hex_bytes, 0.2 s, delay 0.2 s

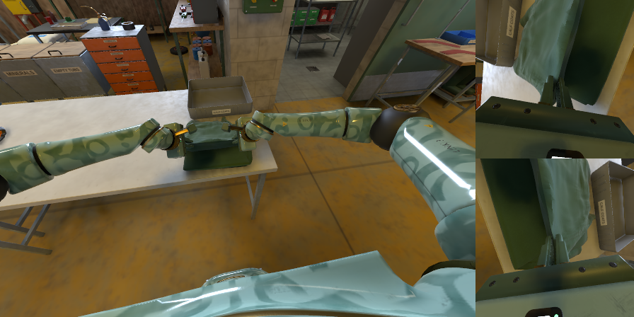R -10 458 454, -39 77 50, -14 -58 80, 7. L -189 456 429, 20 78 59, 15 57 -81, 8. Base. Head -10 52. Camera 556, 0 79 62, 100 0 0

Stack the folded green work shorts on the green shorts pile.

7FF74781584680680EF608008BF8147BF8037FCEDD800800800800800
